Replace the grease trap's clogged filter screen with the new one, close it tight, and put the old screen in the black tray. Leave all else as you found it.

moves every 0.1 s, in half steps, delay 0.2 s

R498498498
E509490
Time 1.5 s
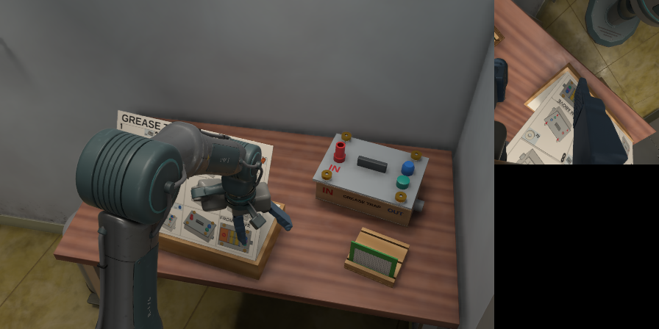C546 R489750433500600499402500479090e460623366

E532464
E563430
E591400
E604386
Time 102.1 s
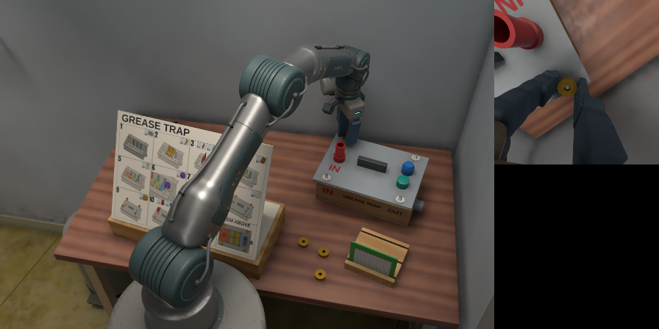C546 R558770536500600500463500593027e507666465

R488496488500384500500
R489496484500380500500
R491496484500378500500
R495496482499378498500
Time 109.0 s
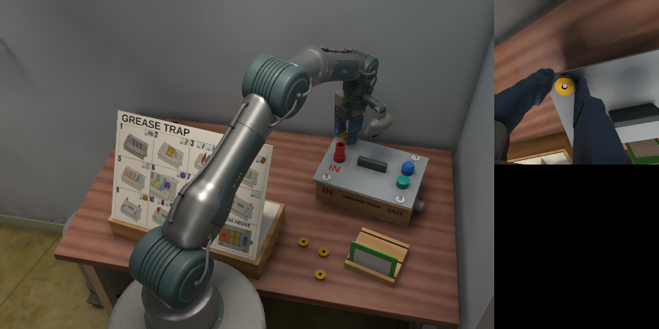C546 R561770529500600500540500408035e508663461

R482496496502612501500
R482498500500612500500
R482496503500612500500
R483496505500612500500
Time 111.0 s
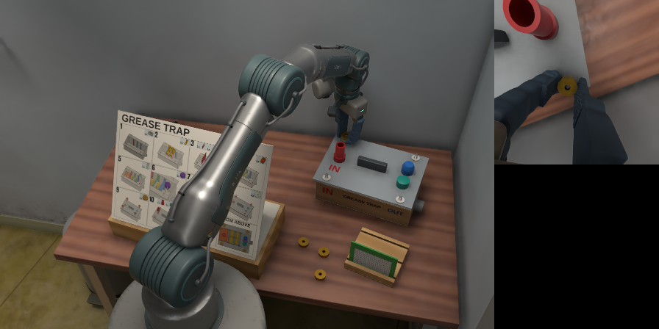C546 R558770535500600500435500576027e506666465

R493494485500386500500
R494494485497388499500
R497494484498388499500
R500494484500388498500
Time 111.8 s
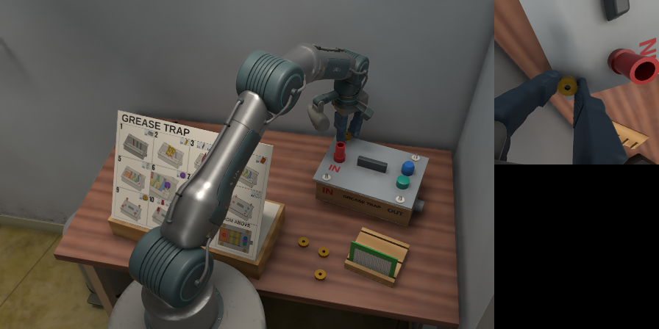C546 R557769530500600500430500429027e506662462

R511494491500388497500
R512494493501388497500
R511494497499388498500
R512494501500388498500
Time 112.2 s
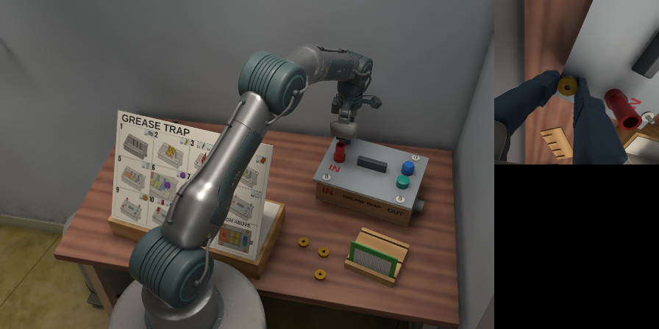C546 R559769529499600500491500400027e507662461

R512494501500394498500
R508494502501432498500
R503496499501472498500
hold
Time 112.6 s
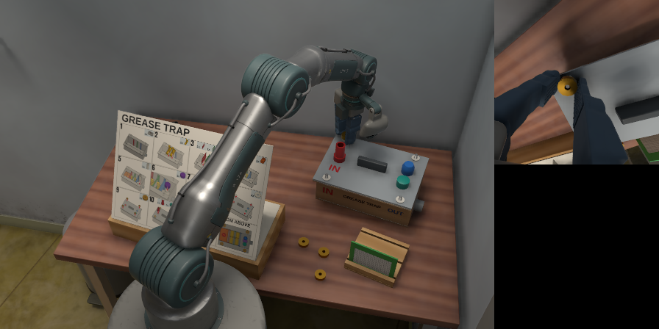C546 R561769530499600499555500417027e508664462

hold
R501496496501502498510
R502494494501502498508
R503494492
R500496493500508500500
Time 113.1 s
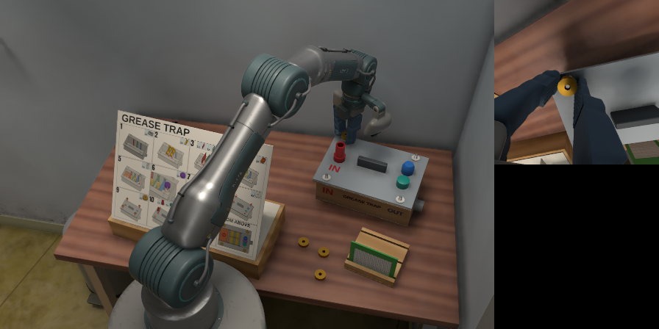C546 R562769530500600500557500418027e508663461

R490498493500544500500
R484498494500584500500
R482496495502608501500
R480498496501612503500
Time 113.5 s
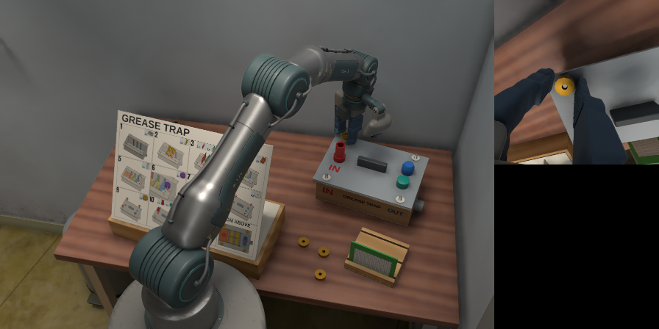C546 R561769529500600500531500405035e507662461

R482498498500612502500
R482496501500612500500
R485496504500612500500
R486496507501612502500
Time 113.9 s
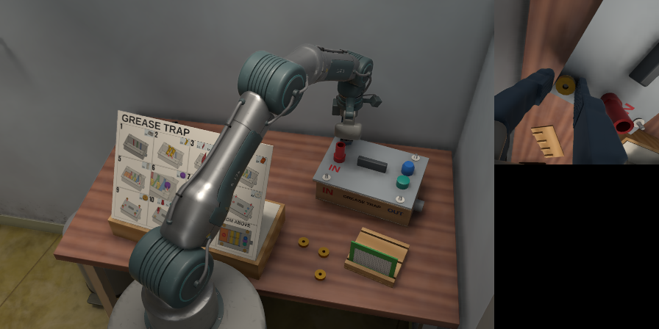C546 R558769529500600500455500411035e506661461

R489498511501612502500
R491498513500612500500
R492498514500612500500
R496496513501612503500
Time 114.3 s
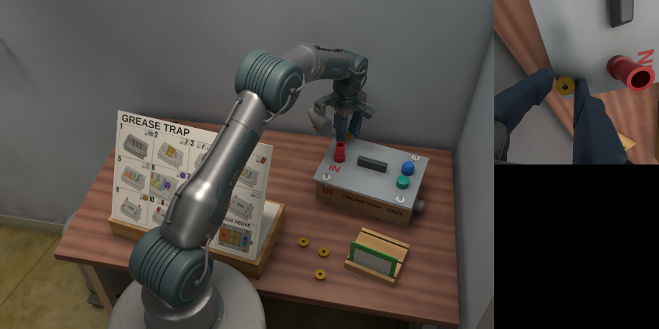C546 R556769531500600500409500460035e505661462

R500496514502612502500
R505496512500612500500
R508498512500610500500
R509496509500604500488
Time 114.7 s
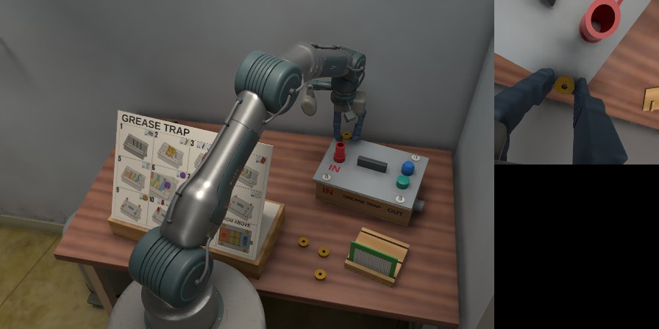C546 R556769534500600500407500536035e505664464

R508496501502568499500
R505496494501528499500
hold
R495496497500492500500
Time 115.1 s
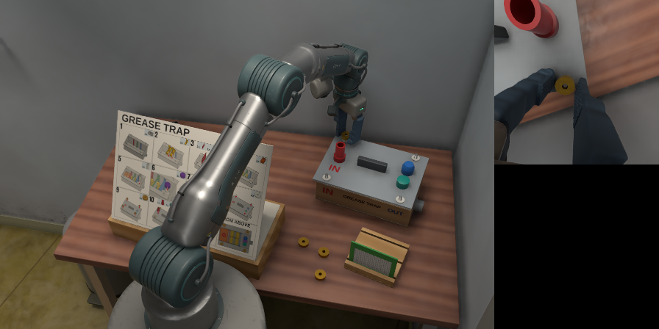C546 R558769536500600499443501582028e506666465

R493496493500456500500
R490496490500416500500
R490496487500392500500
R490496485500388500500
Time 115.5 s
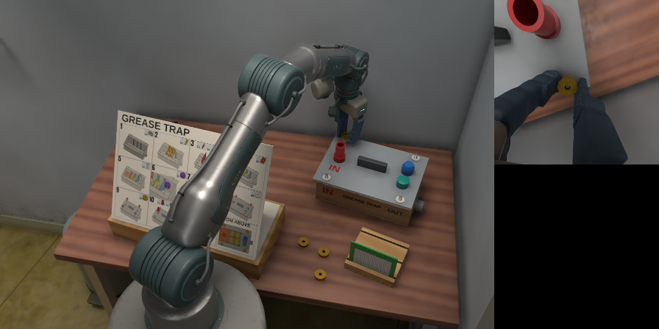C546 R557769535500600500429500570027e506665464

R493496483500388500500
R497496482499388498500
R500496484498388498500
R502496484498388498500
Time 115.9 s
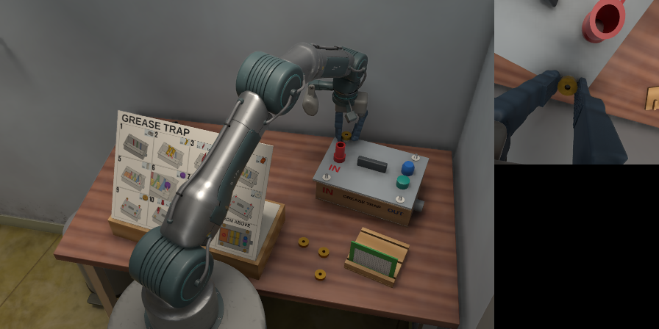C546 R556769533500600501401500490027e505662462

R505496485499388498500
R508496486499388497500
R509496489500388497500
R511496491499388498500
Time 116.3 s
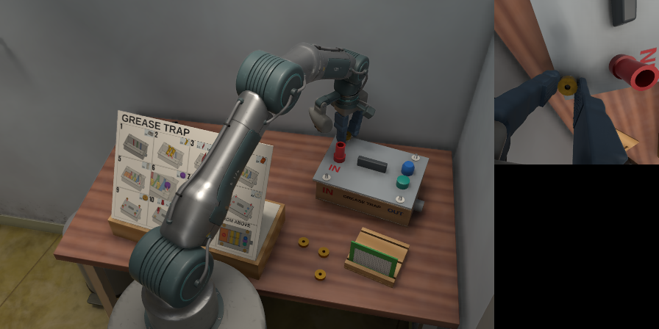C546 R557769530500600500437500422027e506661461

R512496493499388498500
R511496497501388498500
R512496501500388498500
R512496501500396498500
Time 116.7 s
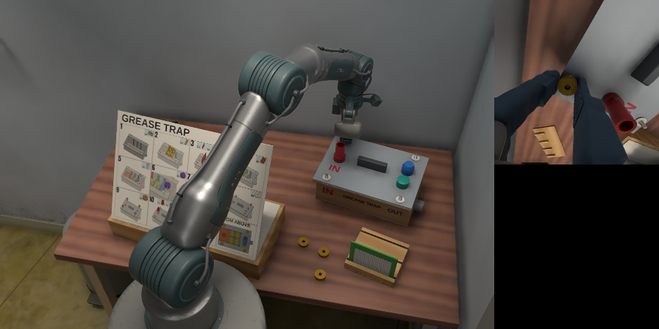C546 R560769529499600500511500401027e507662461

R506496502501432498500
R503496499501472498500
hold
hold
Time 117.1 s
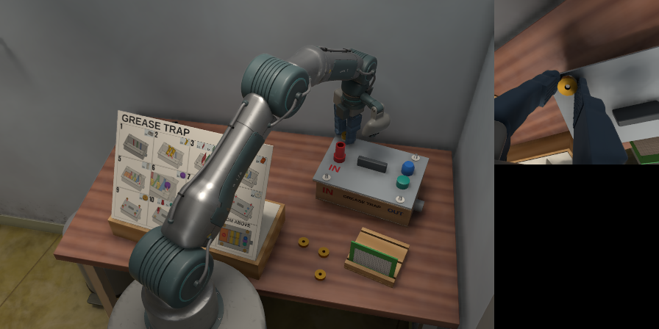C546 R562769530500600500557500418027e508664462

R501496496501500498510
R502496494501500498508
R503496492
R499498494500508500500
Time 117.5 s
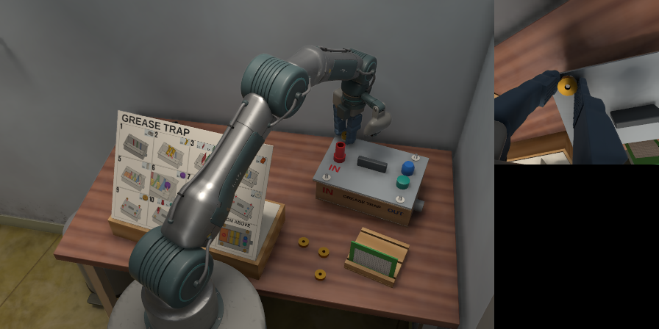C546 R562769530500600500557500418033e508663461

R492498494502544501500
R484498494502584501500
R481496494500608500500
R480496496499612502500
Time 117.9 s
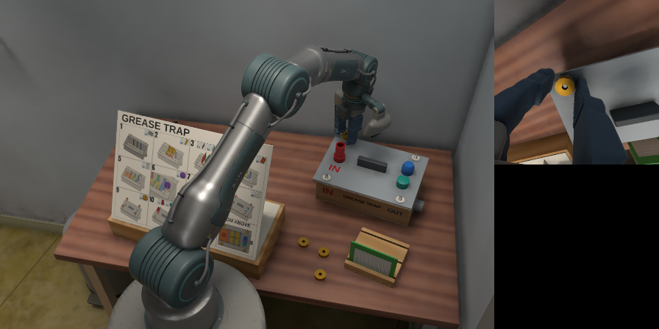C546 R561769529500600500532500405035e508662461

R482496500500612502500
R484496501500612502500
R485496504500612500500
R486496507500612500500
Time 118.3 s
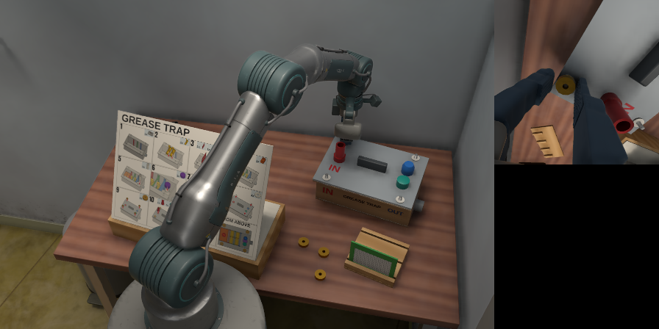C546 R558769529500600500455500411035e506661461

R489498511500612500500
R491498513502612501500
R494498515502612501500
R498496514502612501500
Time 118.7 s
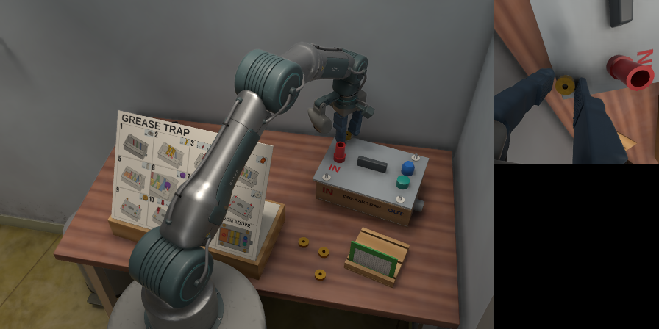C546 R556769531500600500405500469035e505661462

R500496514500612500500
R503496512500614502500
R507496510501614502500
R509496509502606499488
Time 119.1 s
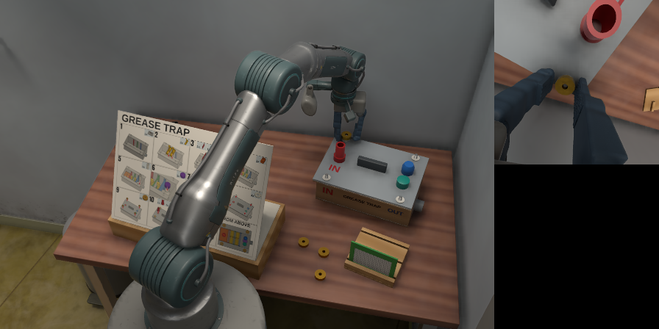C546 R556769535500600500407500536035e505664464

R507496502502568499500
R504498495
R498496496502504501500
R497496498500492500500
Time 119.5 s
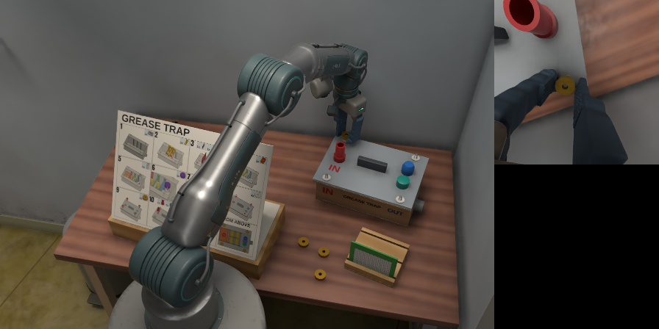C546 R558769536500600500444500583027e506666465

R493496493500456500500
R490496490500414500500
R490496487500392500500
R490496485500388500500
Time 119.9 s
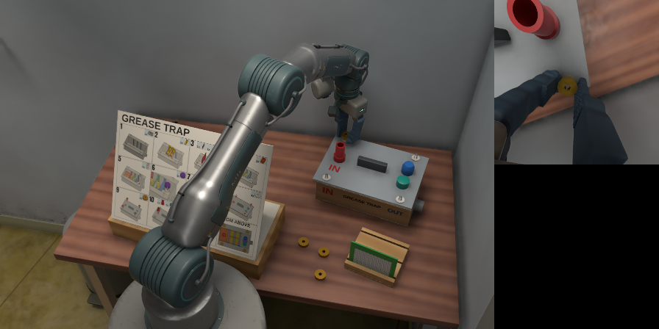C546 R557769535500600500423500564027e506665464

R494496485500388500500
R497496484499388498500
R500496484500386498500
R501496484500386498500
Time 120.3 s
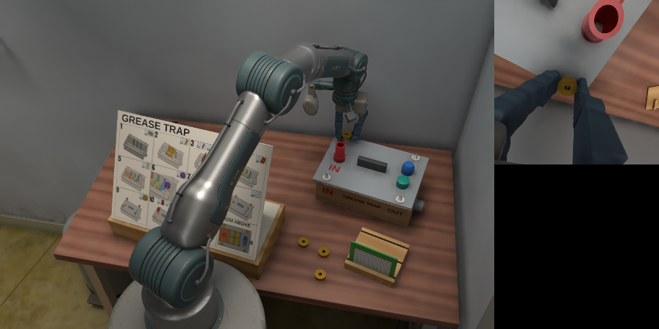C546 R556769533500600500400500500027e505662463

R505496485499388498500
R507496488499388497500
R509496489500388497500
R511496491499388498500
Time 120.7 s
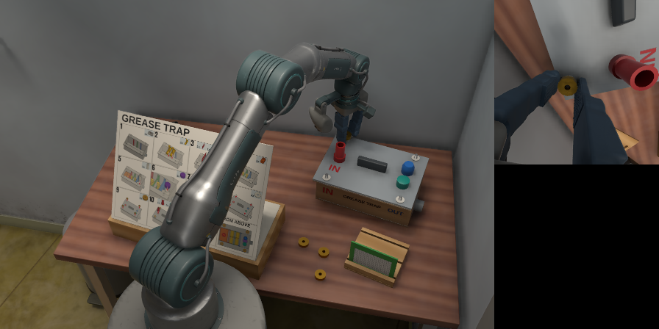C546 R557769530500600500429500429027e506661461

R511496494499388498500
R511496497501388498500
R512496501502388498500
R510496501500394498500
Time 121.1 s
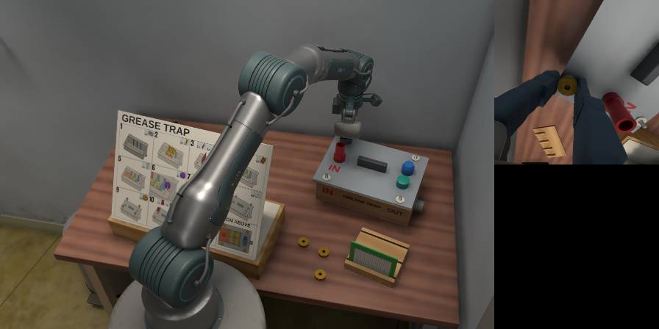C546 R560769529499600500510500401027e507662461

R506496502501432498500
R503496499501472498500
hold
hold
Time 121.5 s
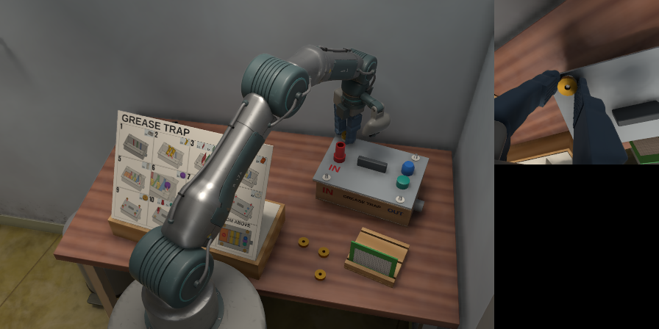C546 R562769530500600500556500417027e508664462

R501496496500500500510
R502496494500500500508
R503496492
R500496493501508498500
R492498494500544500500
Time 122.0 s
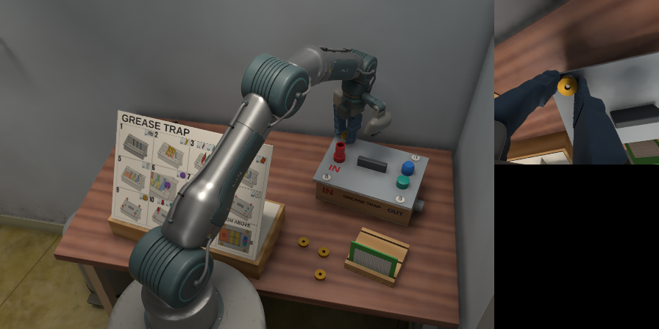C546 R562769530500600500557500418037e508663461

R484498494500584500500
R480498494500608500500
R480496496500612500500
R482496498502614500500
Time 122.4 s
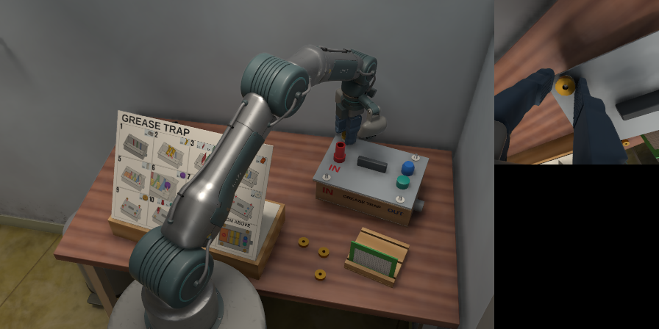C546 R561769529500600500522500403035e507662461

R484496503502614500500
R485498504501612502500
R487498509501612502500
R489498512501612502500
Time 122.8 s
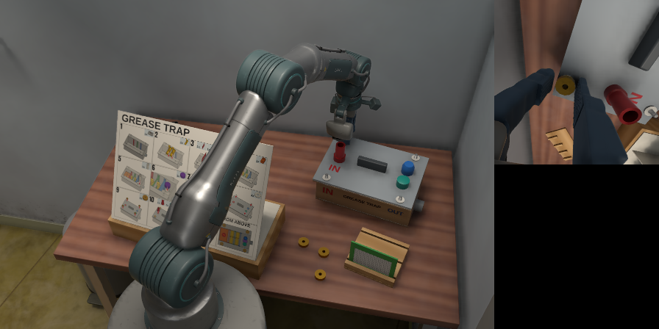C546 R557769529500600500438500421035e505660461

R490496512500612500500
R493496512499612502500
R498496514499614502500
R502496514502614500500
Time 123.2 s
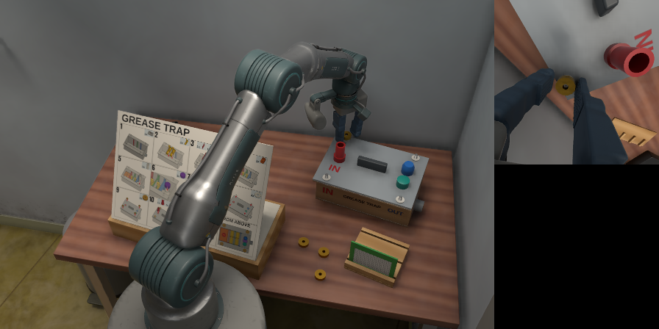C546 R555769532500600500402500479035e505662463

R503498514502612500500
R505496511502612499500
R508496507501606502488
R508496501500568500500
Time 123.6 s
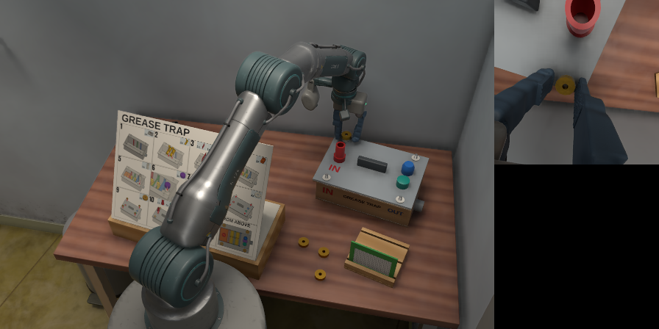C546 R556769535500600500422500563035e505665464

R505498494500528500500
hold
R497496498503492499500
R493496493500456500500
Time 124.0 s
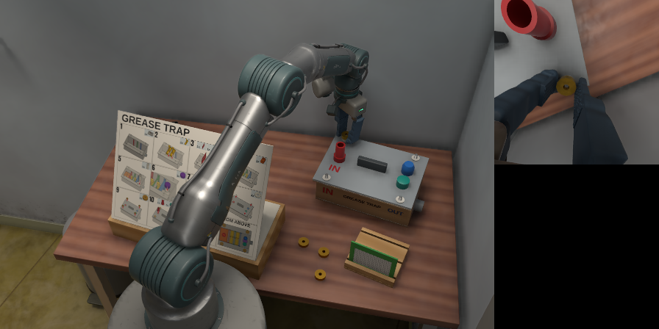C546 R558769536500600500445500584027e506666465

R490496490500416500500
R490496487500392500500
R491496486500388500500
R494496485500388500500
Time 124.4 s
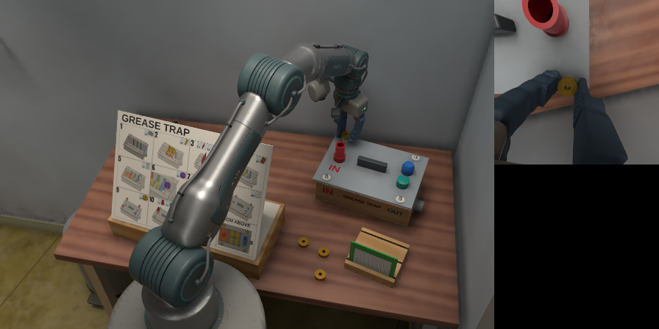C546 R557769534500600500412500548027e505664464

R497496484499386498500
R500496484500386498500
R501496484500388498500
R505496485499388498500
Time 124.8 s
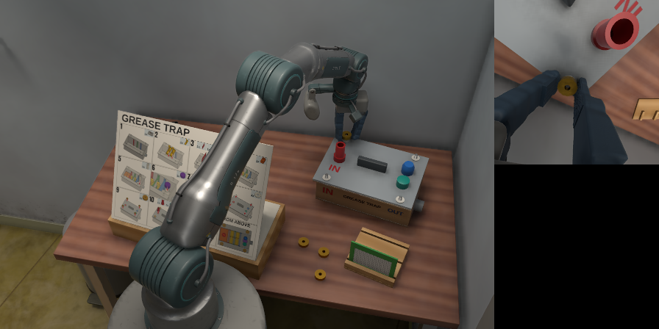C546 R556769532500600500402500481027e505662462

R507496488499388497500
R509496489500388497500
R511496491499388498500
R512496493499386498500
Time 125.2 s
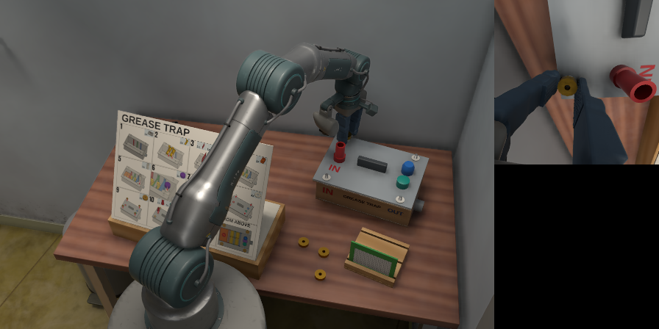C546 R558769530500600500444500417027e506661461

R511496496501386497500
R512496501500388498500
R510494501500396498500
R506492502501430498500
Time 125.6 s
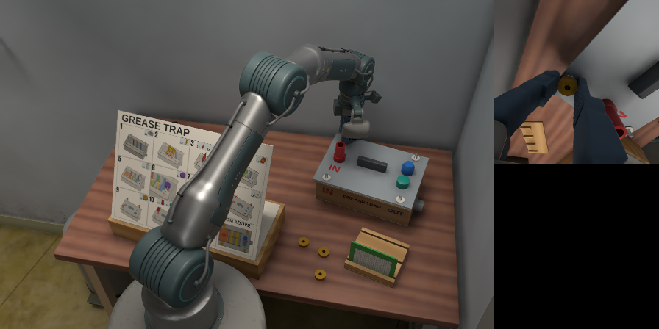C546 R560769529499600500520500402027e508663461

R503490499
hold
hold
hold
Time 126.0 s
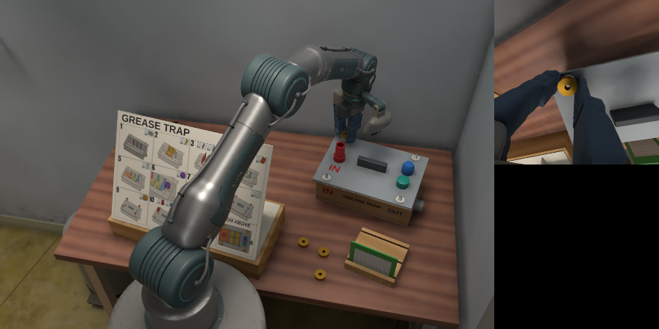C546 R562768530500600500557500418027e508663461

R497482498500504500500
R496464495500512500500
R491442484501532498500
R486434467502552501500
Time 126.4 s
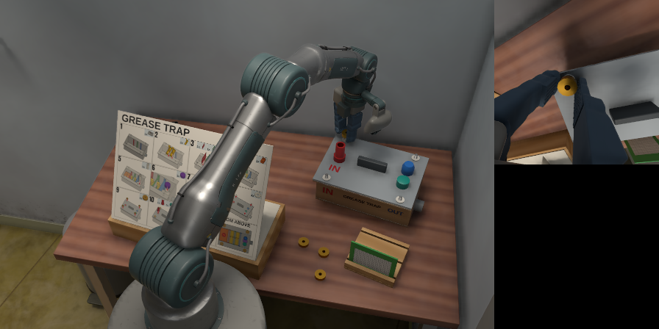C546 R561764530500600500552500415027e507662461

R473438437502560501500
R460454409499558502500
R452472394498552501500
R450490389498548502500
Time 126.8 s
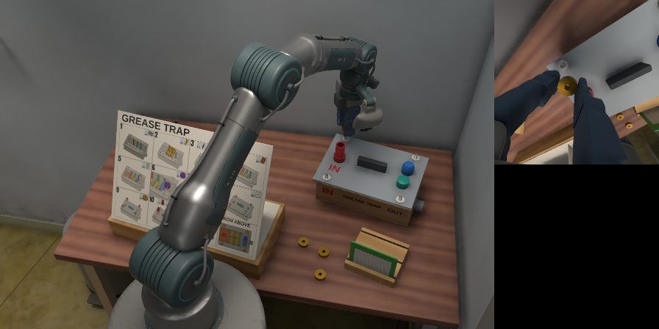C546 R556753516500600501514501401027e502648451

R450510391498546502500
R452526393500546500500
R455540399498544500500
R455554404498544500500
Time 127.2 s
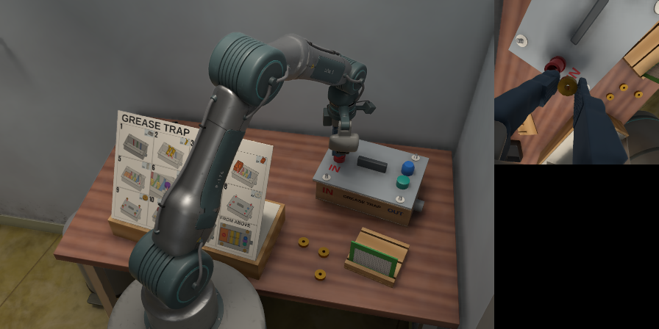C546 R547755497500600501485501401027e495636438

R456566410499542502500
R459576416500542500500
R465586430500540500500
R471596445500542500500
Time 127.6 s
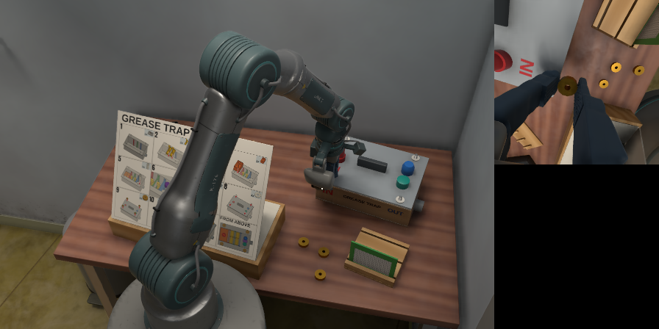C546 R538771477500600500453501412027e494633433

R481604463498542501500
R487604477500540500500
R494586489500530500500
R496562493500520500500
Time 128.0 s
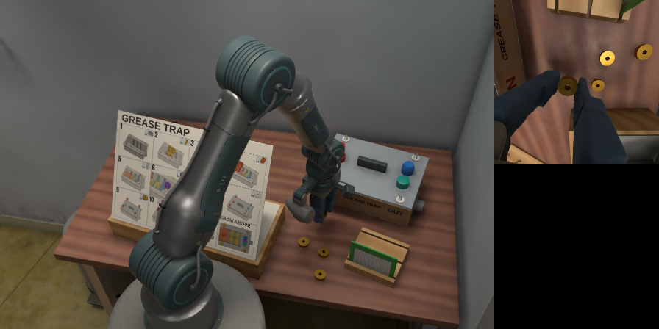C546 R535790471500600500432500426027e502641440

R500538497501510499500
R499526499501504499500
R499512499
hold
